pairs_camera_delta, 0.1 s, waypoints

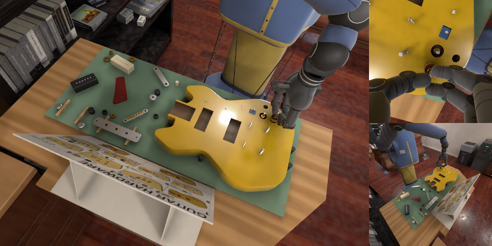R 301 -24 788, -9 50 86, 8 -86 50, 0, tips 0 -10 158, 15 10 160, -15 2 157. Base. Camera 716, 8 -52 -85

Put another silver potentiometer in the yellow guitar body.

position x=+1 y=+2 z=+2 thumb thumb_x=+0 thumb_y=+9 thumb_z=-5 index index_x=+0 index_y=-11 index_z=-6 middle middle_x=+0 middle_y=-2 middle_z=-2 | base forward=+0 left=+0 turn_left=+0.0
